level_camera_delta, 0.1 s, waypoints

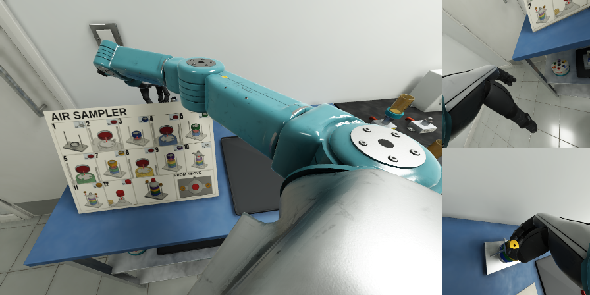R -242 359 574, 0 100 0, 55 0 83, 18, tips 15 30 124, 22 62 126, 4 64 125. L -353 468 -58, 5 100 -4, 79 -6 -61, 96, tips 15 12 123, 21 -106 124, 4 -106 125. Base. Head -53 46. Camera 1361, 0 72 70, 100 0 0

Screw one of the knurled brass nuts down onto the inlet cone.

R501499500500500500485t500504499i500497499m500499499 L501500500 B500500500 E503500
